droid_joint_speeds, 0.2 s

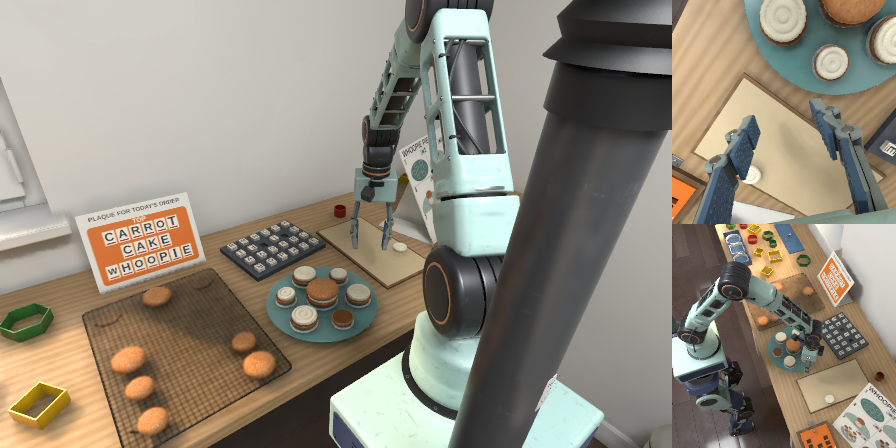R joints 27 32 0 107 0 41 11, 453 -217 116, 0 0 -100, 61 79 0, 61. Torso joints 425. Base. Camera -157 360 647, 69 -53 -50, -59 -80 3

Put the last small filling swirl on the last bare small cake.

[0.26, 0.38, -0.09, -0.57, 0.10, 0.18, -0.10, 0.56, 0.000, 0.000, 0.000, 0.00]
